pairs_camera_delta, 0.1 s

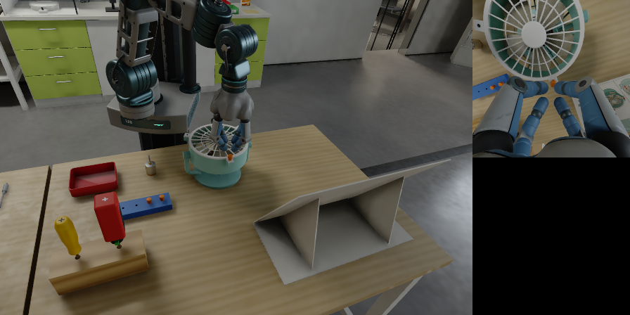R -18 -41 775, -8 78 62, 71 48 -52, 21, tips 0 -20 157, 20 0 157, 0 20 157, -20 0 158. Base. Camera 654, 8 -78 -62

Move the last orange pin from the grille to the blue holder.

position x=+4 y=-1 z=+0 rotation rx=-0.1 ry=+0.4 rz=-0.1 grip=-1 index index_x=-1 index_y=+0 index_z=+0 middle middle_x=+0 middle_y=+0 middle_z=+0 ring ring_x=+0 ring_y=+0 ring_z=+0 | base forward=+0 left=+0 turn_left=+0.0
